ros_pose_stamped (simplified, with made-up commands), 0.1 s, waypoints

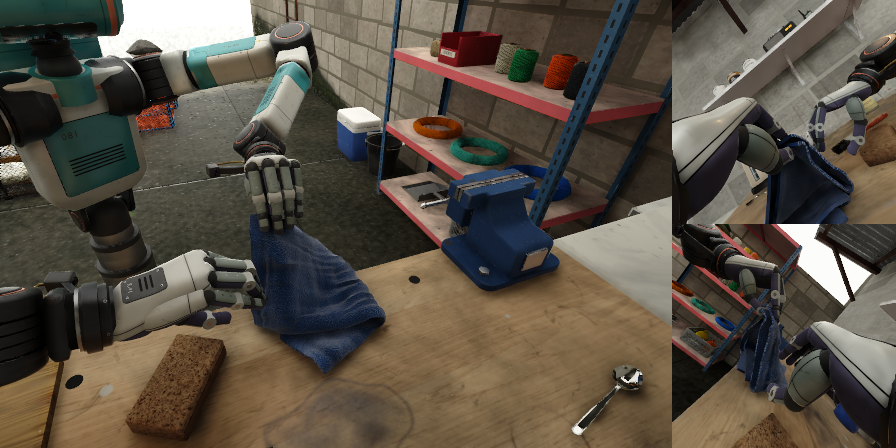R 650 -127 229, 28 57 -77, 35 69 64, 40, tips 15 20 122, 21 75 123, 4 75 123, -12 76 120, -28 77 107. L 630 -38 284, 63 -54 -57, -44 36 -82, 0, tips 16 -39 122, 21 -53 121, 4 -50 124, -13 -47 119, -28 -50 106. Camera 914 -318 566, -44 69 -58, 84 55 2
right_pose: {position: {x: 0.6497, y: -0.1272, z: 0.2293}, orientation: {x: 0.217, y: 0.915, z: 0.331, w: 0.074}}
right_gripper: {position: 0.0402}
right_thumb: {thumb_x: 0.0153, thumb_y: 0.0200, thumb_z: 0.1215}
right_index: {index_x: 0.0211, index_y: 0.0752, index_z: 0.1230}
right_middle: {middle_x: 0.0041, middle_y: 0.0751, middle_z: 0.1229}
right_ring: {ring_x: -0.0122, ring_y: 0.0758, ring_z: 0.1195}
right_little: {little_x: -0.0280, little_y: 0.0774, little_z: 0.1073}
left_pose: {position: {x: 0.6297, y: -0.0383, z: 0.2845}, orientation: {x: -0.374, y: 0.802, z: -0.424, w: 0.192}}
left_gripper: {position: 0.0000}
left_thumb: {thumb_x: 0.0155, thumb_y: -0.0390, thumb_z: 0.1222}
left_index: {index_x: 0.0210, index_y: -0.0529, index_z: 0.1205}
left_middle: {middle_x: 0.0036, middle_y: -0.0498, middle_z: 0.1242}
left_ring: {ring_x: -0.0128, ring_y: -0.0471, ring_z: 0.1190}
left_little: {little_x: -0.0278, little_y: -0.0496, little_z: 0.1061}

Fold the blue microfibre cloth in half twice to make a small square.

right_pose: {position: {x: 0.6508, y: -0.1261, z: 0.2292}, orientation: {x: 0.220, y: 0.915, z: 0.329, w: 0.078}}
right_gripper: {position: 0.0401}
right_thumb: {thumb_x: 0.0154, thumb_y: 0.0197, thumb_z: 0.1215}
right_index: {index_x: 0.0207, index_y: 0.0753, index_z: 0.1230}
right_middle: {middle_x: 0.0041, middle_y: 0.0746, middle_z: 0.1229}
right_ring: {ring_x: -0.0126, ring_y: 0.0749, ring_z: 0.1195}
right_little: {little_x: -0.0279, little_y: 0.0768, little_z: 0.1076}
left_pose: {position: {x: 0.6299, y: -0.0384, z: 0.2835}, orientation: {x: -0.376, y: 0.803, z: -0.421, w: 0.191}}
left_thumb: {thumb_x: 0.0215, thumb_y: -0.0773, thumb_z: 0.0979}
left_index: {index_x: 0.0193, index_y: -0.0302, index_z: 0.1093}
left_middle: {middle_x: 0.0053, middle_y: -0.0355, middle_z: 0.1162}
left_ring: {ring_x: -0.0128, ring_y: -0.0478, ring_z: 0.1194}
left_little: {little_x: -0.0276, little_y: -0.0494, little_z: 0.1066}
